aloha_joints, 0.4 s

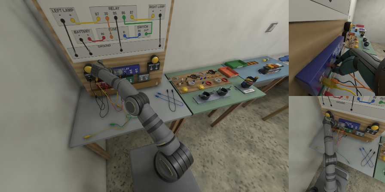R joints -21 59 25 34 -73 86 141, 666 162 222, 64 0 -77, 0 -100 1, 0, tips 8 33 104, 13 51 107, 6 38 53. Torso joints 518. Base. Head -15 48. Camera 12 138 669, 65 -17 -74, -26 -97 0
[-0.374, 1.028, 0.431, 0.595, -1.274, 1.495, 2.457, 0.00, 0.008, 0.033, 0.104, 0.013, 0.051, 0.107, 0.006, 0.038, 0.053, 0.518, 0.000, 0.000, 0.000, -0.260, 0.839]

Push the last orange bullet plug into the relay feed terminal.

[-0.340, 0.960, 0.435, 0.725, -1.267, 1.460, 2.506, 0.01, 0.008, 0.032, 0.104, 0.013, 0.052, 0.107, 0.006, 0.038, 0.053, 0.518, 0.000, 0.000, 0.000, -0.259, 0.839]
